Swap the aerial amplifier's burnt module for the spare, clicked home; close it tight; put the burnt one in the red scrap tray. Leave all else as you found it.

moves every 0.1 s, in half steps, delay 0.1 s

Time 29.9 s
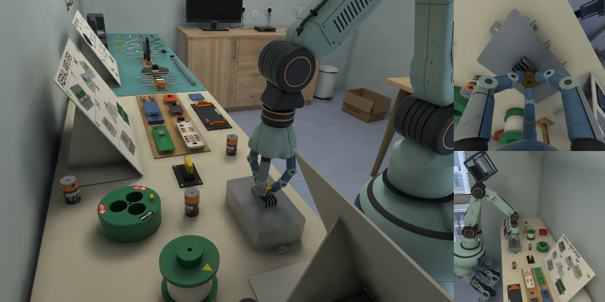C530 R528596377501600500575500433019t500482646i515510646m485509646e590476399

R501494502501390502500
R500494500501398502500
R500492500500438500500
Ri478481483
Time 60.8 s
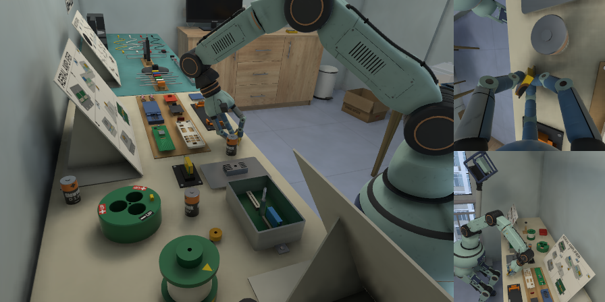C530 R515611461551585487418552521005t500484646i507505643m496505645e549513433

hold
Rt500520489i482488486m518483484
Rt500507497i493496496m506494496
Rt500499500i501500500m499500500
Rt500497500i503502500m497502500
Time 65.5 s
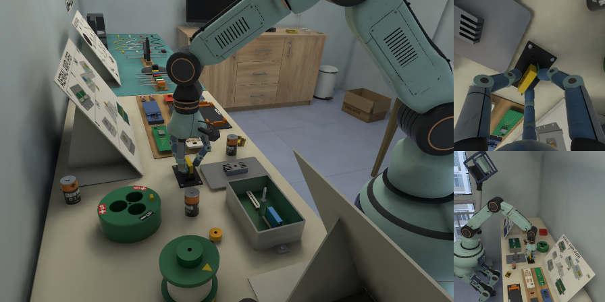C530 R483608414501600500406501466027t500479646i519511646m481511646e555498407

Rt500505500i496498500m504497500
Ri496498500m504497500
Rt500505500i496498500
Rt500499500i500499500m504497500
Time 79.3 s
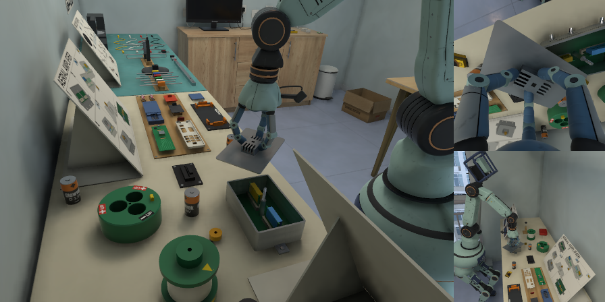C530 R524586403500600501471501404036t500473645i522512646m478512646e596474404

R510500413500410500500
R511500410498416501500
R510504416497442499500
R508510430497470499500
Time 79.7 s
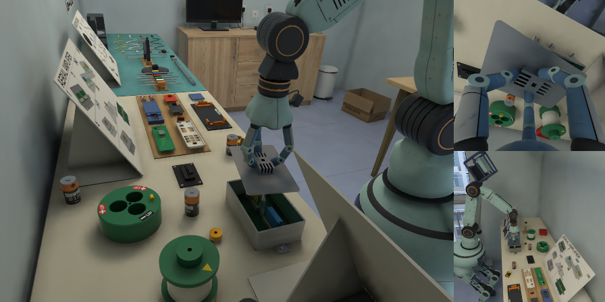C530 R526587384499600501530501404036t500473645i522512646m478512646e596474402

R505516459498488501500
R502520483t500510497i480494491m520494492
R500514496
R500504500499502498500
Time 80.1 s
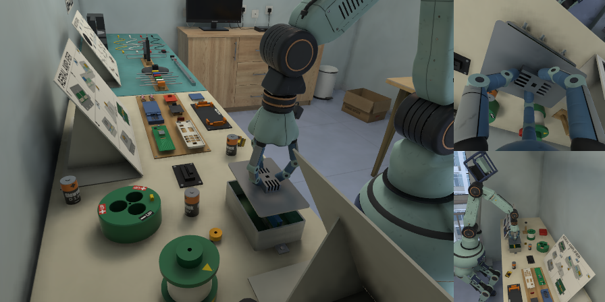C530 R527590379499600500535500406036t500474645i522512646m478512646e593475401

Ri480493491m521493491
hold
R500500500498500501500
R499504503496498500500
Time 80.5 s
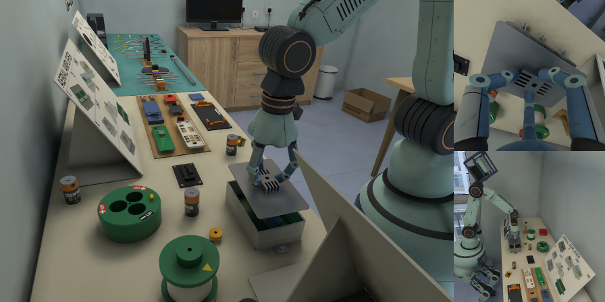C530 R527591379499600499534500406036t500474645i522513646m477513646e593475401

R498508505494498501500
Rt500508497i479493491m522494490
hold
hold
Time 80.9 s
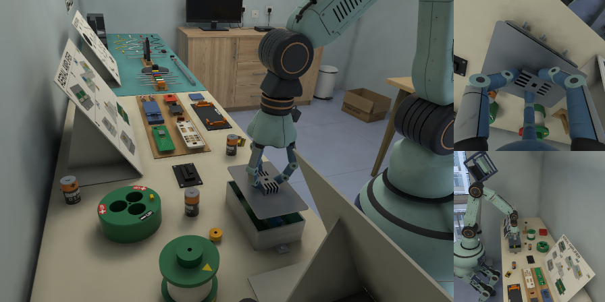C530 R527592379499600497535497406036t500474645i522513646m478513646e593475401

hold
R500504500499500498500i478493490
R500508500498500496500
R500508500498502496500
R500504500
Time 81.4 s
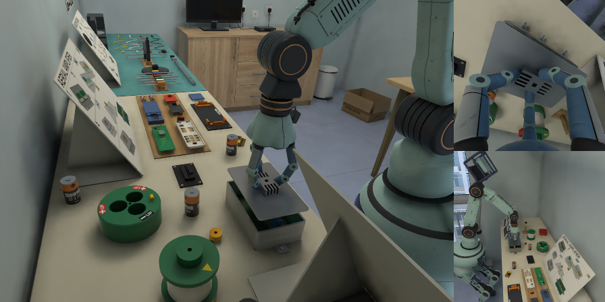C530 R527593379501600496535496406036t500474645i522513646m478513646e591476401

R501502502
Rt500507497
hold
hold
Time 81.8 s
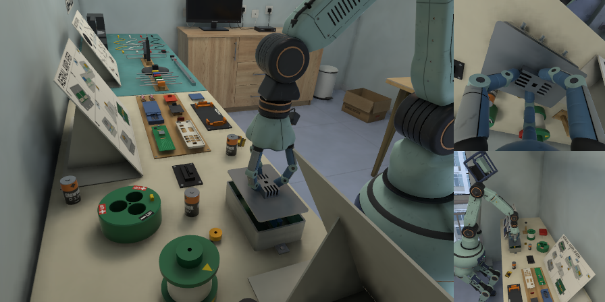C530 R527594379501600496534496406036t500474645i522513646m478513646e591476400

R499510498m522494490
R499522498
R500526500500498500500
R500524500
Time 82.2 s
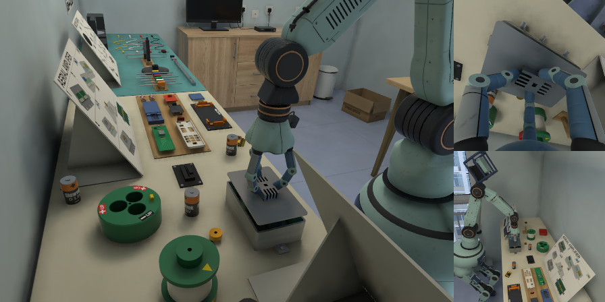C530 R527597379501600496535496406036t500474645i522513646m478513646e588477400

R500518500t499506498i478494490
R500514500
hold
Rm521495491
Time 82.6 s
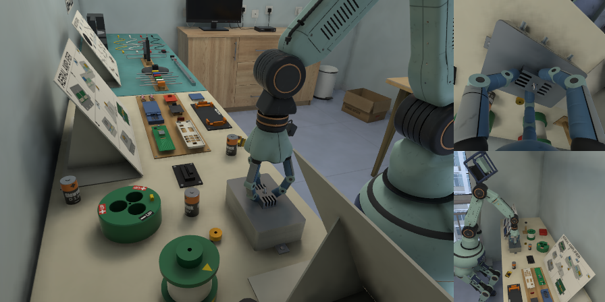C530 R527601379501600496535496406036t500474645i522513646m478513646e586477399

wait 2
Rt500503499i488497496m511497496
R500500500t500499500i499500500m501500500
R500498500t500498500i502501500m498501500
R500494500t500496500i503502500m497502500
R500480500t500489501i510506500m490506500
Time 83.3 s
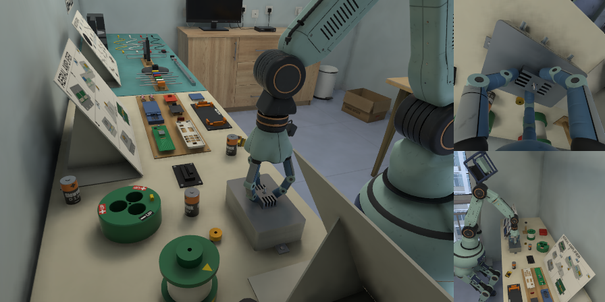C530 R527600379501600496535496406041t500471645i524514646m475514646e587477399

R500466500i511507500m489506500
R496456497500492500500t500493501i508505500m492504500
R489452492500482500500
R469464476501460502500t500499500i501500500
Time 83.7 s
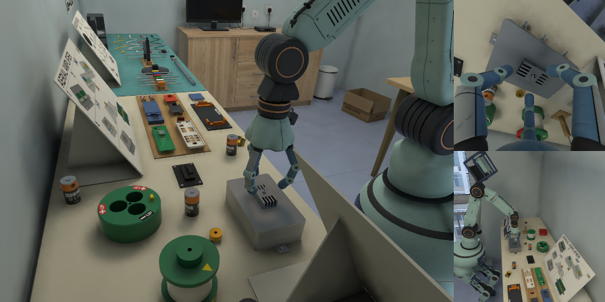C530 R526591378501600496541496409062t500462646i534520647m466520646e592476400

R449480459502438504500
R439494453504424503500
R438500451502416504500
R441502452501414502500
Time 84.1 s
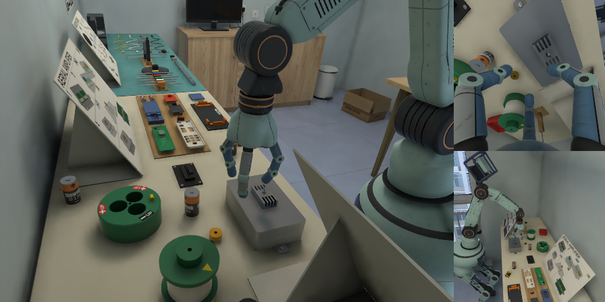C530 R514589369501600498583498444063t500461646i534520647m466520646e582479396

R443506456502414504500
R453526464502422504500
R465546473501434502500
R481548485501452502500
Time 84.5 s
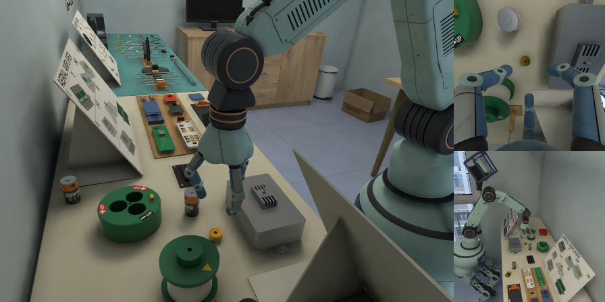C530 R503594361501600500600499500063t500461646i534520647m466520646e571486390

R493538495501470502500
R500520500499486503500
hold
R501500502500500500500
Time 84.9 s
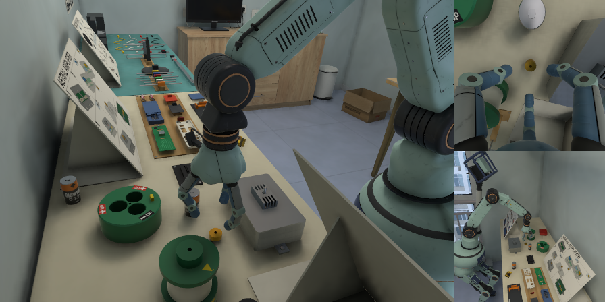C530 R502599360500600500599500514063t500461646i534520647m466520646e568488389

hold
hold
R502522499t500505500i495497500m505497500
R504544500t500501500i498499500m502499500
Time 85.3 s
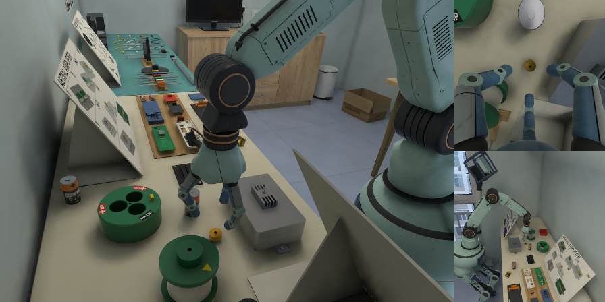C530 R503601360500600500599500514061t500462646i534519647m466519646e568488389

R503556501t500502500i497498500m503499500
R501554502t500504500i496498500m504498500
R500544500
R500530500t500504500i496498500m504498500
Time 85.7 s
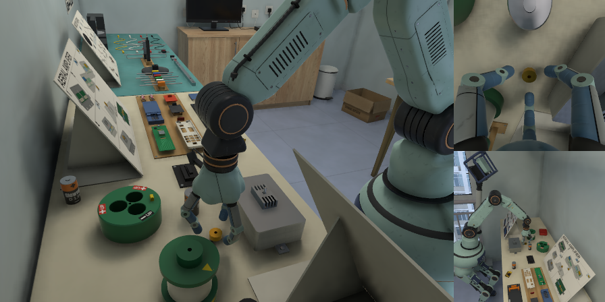C530 R503612360501600500599499514051t500467646i529517646m471517646e563492387

R500514500t500504500i496498500m504498500
Rt500504500i496498500m504498500
Rt500502499i497498499
Rt500502499i497498499m503498499
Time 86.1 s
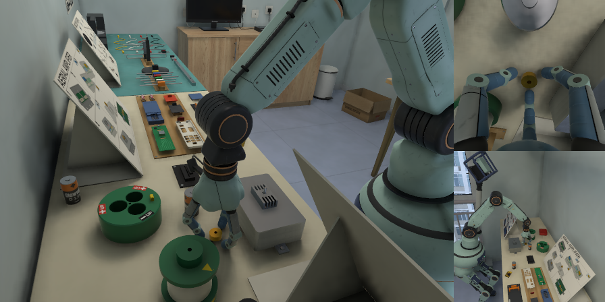C530 R503614360500600500599500514042t500471646i525514646m475515646e562493387

Rt500501500
Rt500502501i497498501m503498500
Rt500502501
Rt500503501i497498501m502498501
Rt500504500i496498500m503498500
Rt500505500i495497500m504498500
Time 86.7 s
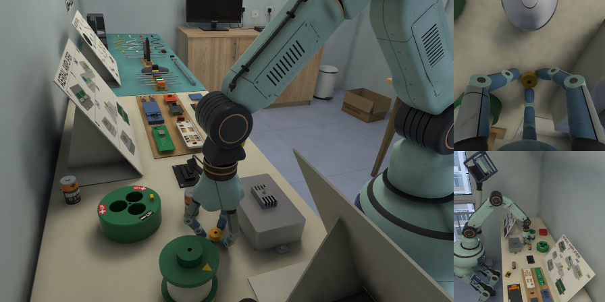C530 R503614360500600500599500514034t500474647i521512647m478512646e562493387

Rt500505500i495497500m504498500
Rt500505500i495497500m504498500
Rt500505500i495497500m504498500
Rt500500499i499500500m504498500
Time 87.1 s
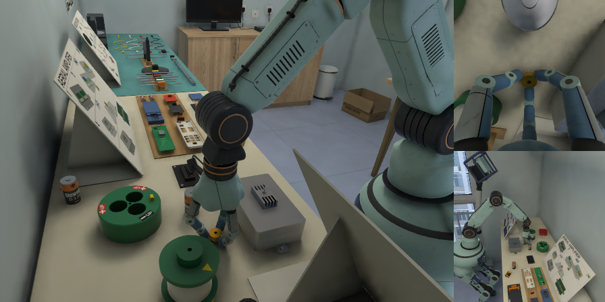C530 R503614360500600500599500514024t500479647i517510647m482510646e562493387

Rt500504498i494497497m504498498
Rt500512495i484491491m514492493
Rt500517493i479488487m518489489
Ri480488488
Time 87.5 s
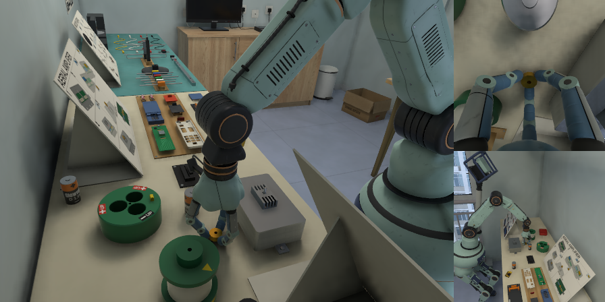C530 R503614360500600500599500514021t500481646i515509647m484509646e562493387

R500498500t500514493
R500486500i481487488m518491489
R500468500m518492490
R500444500
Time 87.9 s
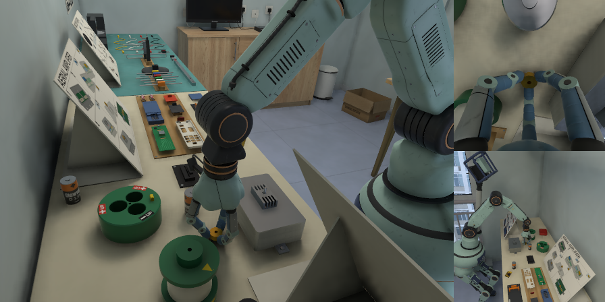C530 R503612360500600500599500514020t500482646i515509647m484508646e564492387

R501424502
R506414503500502500500
R510412506500504500500
R525432516t500516492i478486486m520490488
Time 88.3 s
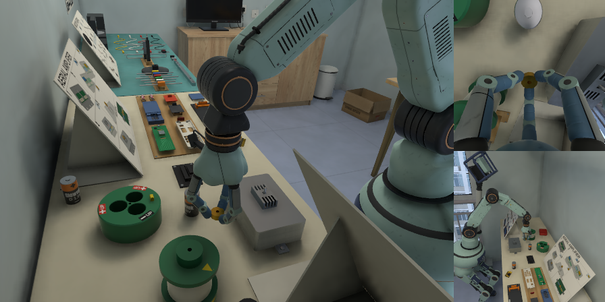C530 R504595361500600500599500513020t500482646i515509647m485509646e573485391

R542462528499504498500t500518491i476484484m522489486
R560484541499506498500t500517492i478485485m521490488
R574494549500506500500t500514494i481487488m517492491
R577500552500504500500t500515493i479487487m518492490
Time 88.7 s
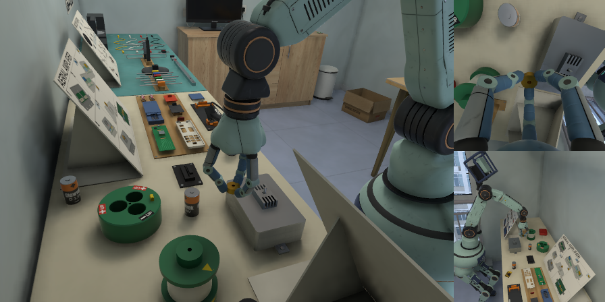C530 R514588368500600499600500509020t500482646i515509647m485508645e585478397

R572506546502504499500t500517492i477485485m521490488
R549514533t500519490i474484483m523489486
R525518516t500520489i473484481m524488485
R510512506t500518491i476485484m521490487
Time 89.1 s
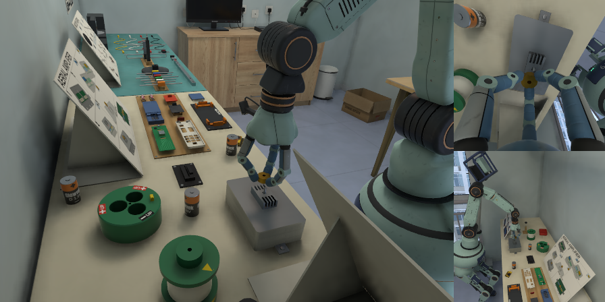C530 R527590377499600500600501507020t500482646i515509647m485508645e593475400

Rt500514493i480487488m517493491
hold
hold
R500508500m517492491
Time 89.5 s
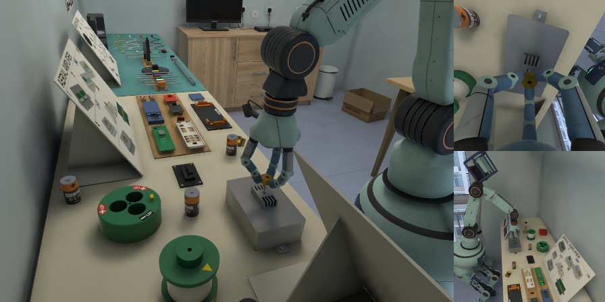C530 R528590377500600500600500507020t500482646i516509647m485509645e593475400

R500514500
R498514501
R497512499
R500510500
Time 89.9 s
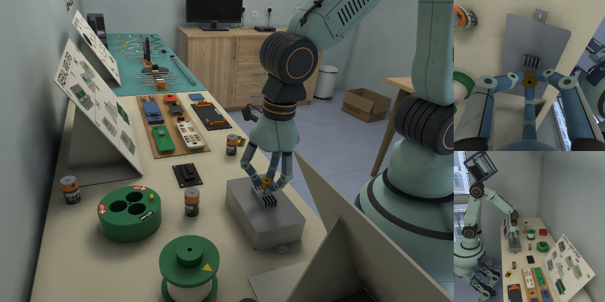C530 R528593377500600500600500507020t500482646i516509647m485509646e591476400

R500508500
hold
hold
hold
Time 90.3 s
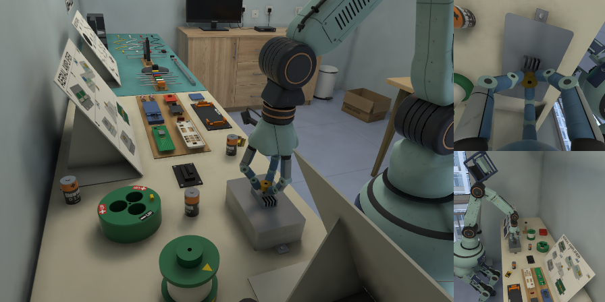C530 R528594377500600500600500507020t500482646i516509647m485509646e591476400

R500502500
R500506500
R500506500
R500504500499506498500i478487486m518491490
R500502500497532499500
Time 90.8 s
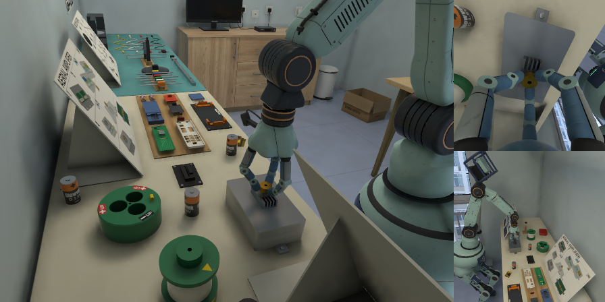C530 R528595377500600500600500505020t500482646i516509647m485509646e590476399

R500502500498562501500i479487487m517492491
R500502500500586500500t500516493i477486485m520490489
R500502500500602500500t501518491i475485483m522489487
R500502500500608500500t501520489i473483480m524488484
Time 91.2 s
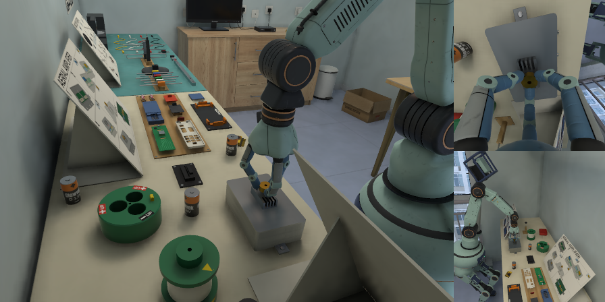C530 R528596377500600500585500447020t500482646i515509647m485509646e590476399

R500502500499610498500
R500502500497610499500i473484481
R500502500498610501500t501519490m524488485
R502502499500610500500
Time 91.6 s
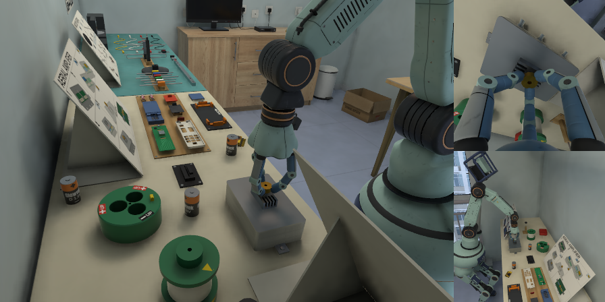C530 R528596377499600500518500402019t500482646i515509646m485509645e590476399

R502502499499612498500
R500502500499610498500
R500502500500608500500
R502502499500610500500
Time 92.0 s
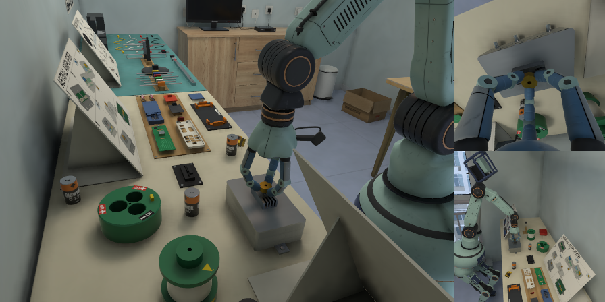C530 R528596377500600500439500421019t500482646i515509646m485509645e590476399

R502502499498610501500
R500502500498610501500
R499502498500610500500
R499502498500610500500
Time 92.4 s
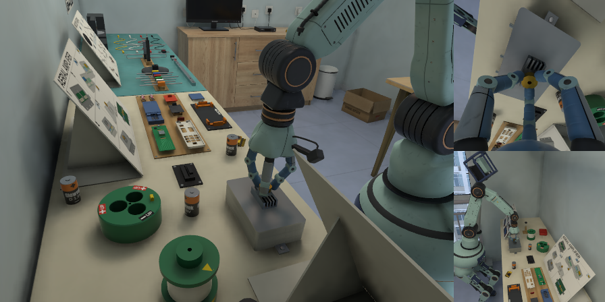C530 R528596377500600500402500483019t500482646i515509646m485509645e590476399

R499502498500610500500
R499502498498610501500
R499502498498610501500
R499502498500610500500
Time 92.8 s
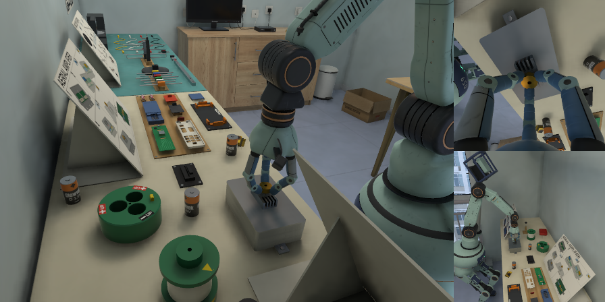C530 R528596377500600500428500569019t500482646i515509646m485509646e590476399

R499502498499610498500
R500502500500610500500
R500502500500610500500
R499502498498610501500
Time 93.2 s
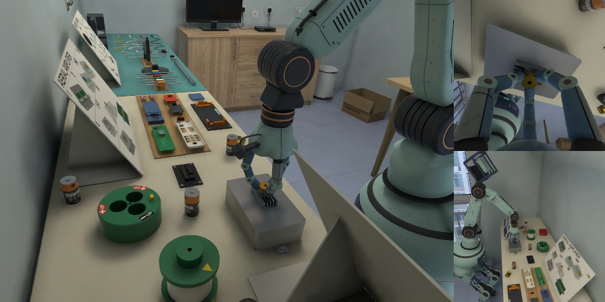C530 R528596377501600500503500600019t500482646i515509646m485509645e590476399

R500502500498610501500
R500502500500610500500t501519490m525489485
R500502500499602498500
R500502500499564498500
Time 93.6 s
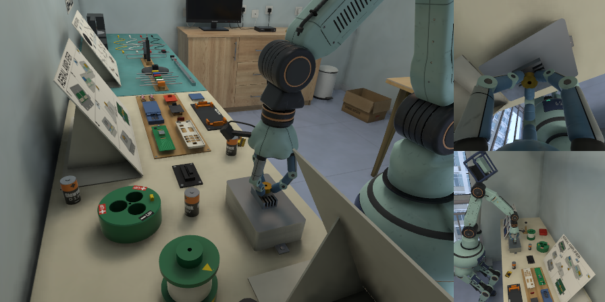C530 R528596377500600500575500567019t500482646i515509646m485509645e590476399

R500502500500522500500
hold
R500502500500500500500
hold
Rt501514493i479487487m519491489
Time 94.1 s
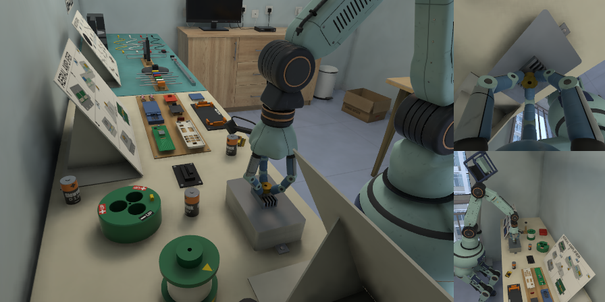C530 R528596377500600500581500558020t500482646i515509646m485509645e590476399

R500502500500496500500t500505498i492495497m507497497
R500502500500494500500t500499500i501500500m499500500
R500502500500490500500t500497500i502501500m497502500
R500502500500480500500t500496500i504502500m496502500
R500502500500444500500
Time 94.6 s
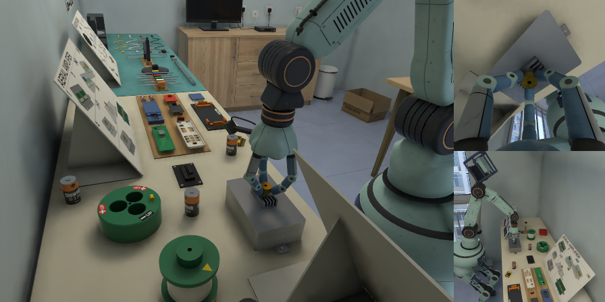C530 R528596377500600500578500563025t500479646i518510647m483510646e590476399

R500500500500406500500m499501500
R500500500500390500500t500499500i502501500m499501500
R500500500500386500500t500499500m498501500
R498500501500386500500m498501501
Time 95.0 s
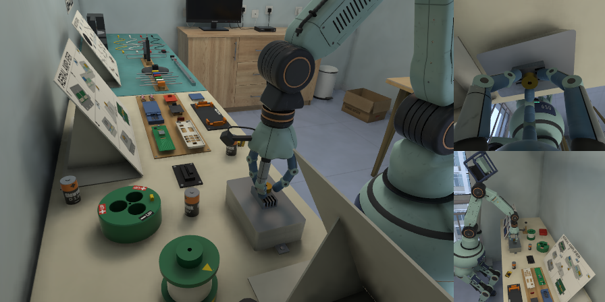C530 R528596377501600500519500598030t500477646i520511647m481512646e589476399

R498500501501386502500
R500500500501386502500t500499501
R502500499500386500500
R500500500502388499500t500499500
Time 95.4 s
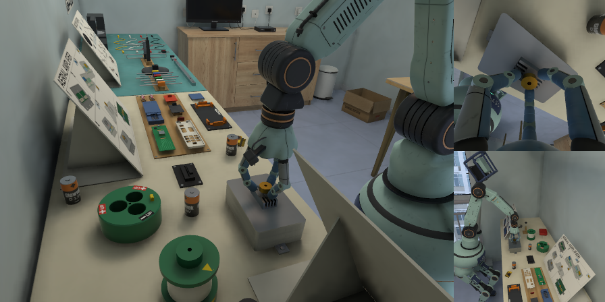C530 R528596377500600500445500584033t500476646i521512647m479512647e590476399

R500500500502386499500
R500500500500386500500
R500500500500386500500
R500500500500386500500
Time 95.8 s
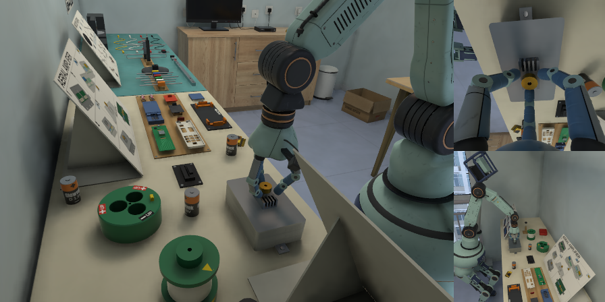C530 R528596377500600500400500502033t500475646i521512647m479512647e590476399

R500500500500386500500
R500500500501388502500
R500500500501386502500
R500500500502386499500
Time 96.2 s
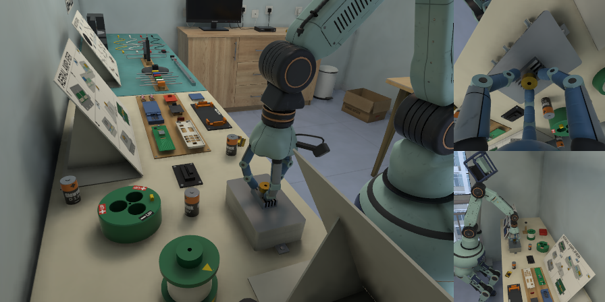C530 R528596377499600500434499425033t500475646i521512647m479512647e590476399

R500500500502386499500
R500500500500386500500
R500500500501386502500
R500500500501386502500
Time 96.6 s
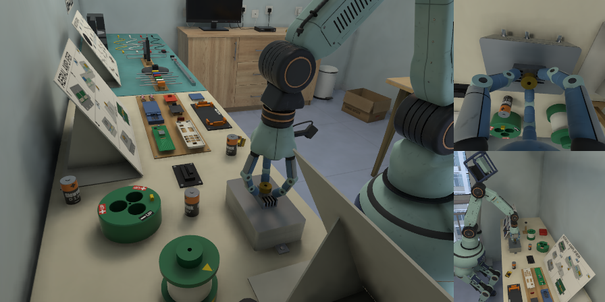C530 R528596377500600499514500401033t500475646i521512647m479512647e590476399

R500500500500386500500
R500500500502386499500
R500500500503386501500
R500500500501386502500
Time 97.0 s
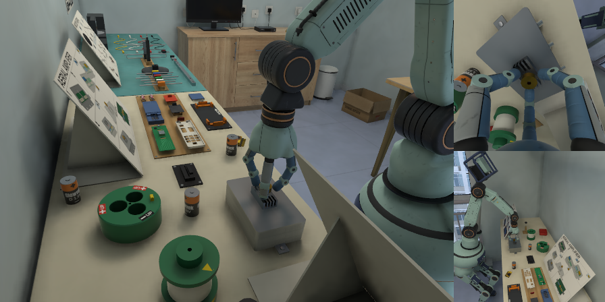C530 R528596377500600500585500447033t500475646i521512647m479512647e590476399

R500500500500394500500
R500500500500434500500
R500500500500476500500
hold
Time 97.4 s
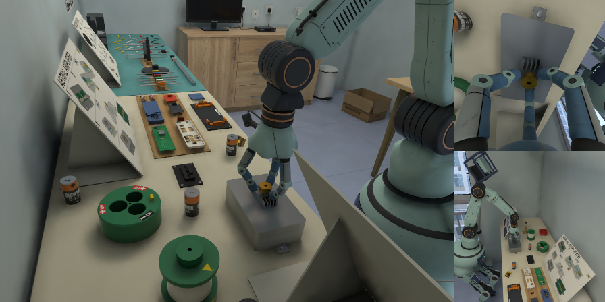C530 R528596377500600500600500506033t500475646i521512647m479512647e590476399

hold
R498500501500504500500t500504500i495497500m504497500
R498500501500506500500
R500500500500506500500t500504501i495497500m505497500
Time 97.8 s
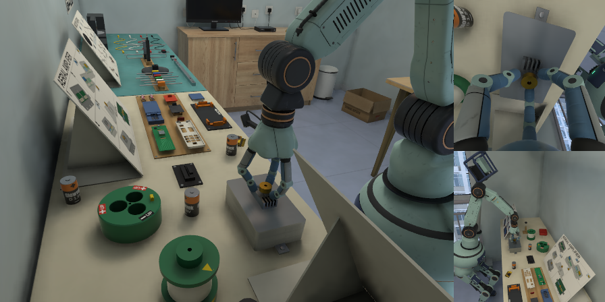C530 R528596377500600500600500505030t500477646i519511647m480511647e590476399

R500500500500512500500t500504500i494497499m505497499
R500500500500532500500t500505500i499500499m501500499
R500500500500556500500t500506499
R500500500500582500500t500505498i492496497m507495497
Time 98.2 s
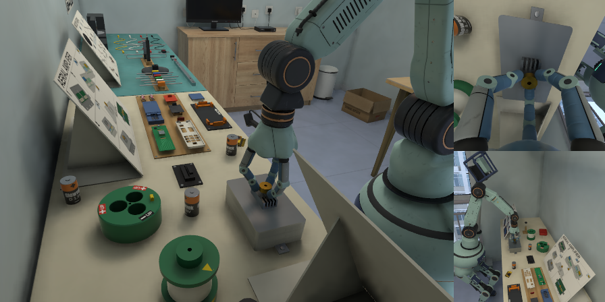C530 R528596377500600500599500487024t500481647i517509647m483511647e590476399

R500500500500600500500t500512494i481490490m517489491
R501500502498608501500t500519489i472485482m526485484
R500500500498610501500t500521489i471485481m526485483
R500500500499610498500t500520489
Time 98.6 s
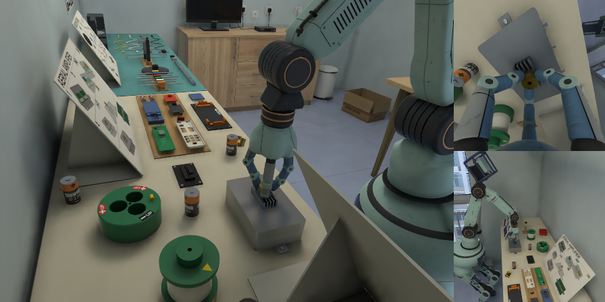C530 R528596377499600500563500422020t500483646i516509647m484508646e590476399

R502500499499608498500
R502500499500610500500m526487483
R500500500500610500500
R500500500498610501500
